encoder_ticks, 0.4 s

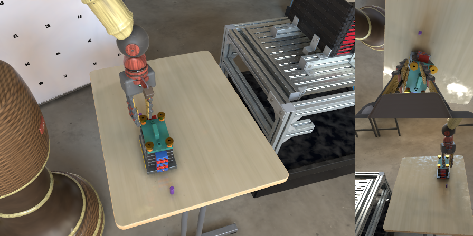R joints 7 17 40 96 0 27 -115, 533 -65 842, 1 0 -100, 95 32 0, 33. Torso joints 238. Camera 512 -713 1538, 14 66 -74, 98 -20 1
2132,2239,2504,3138,2043,2352,735,33,238

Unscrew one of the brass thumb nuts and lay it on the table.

2133,2239,2505,3136,2044,2354,1312,33,238
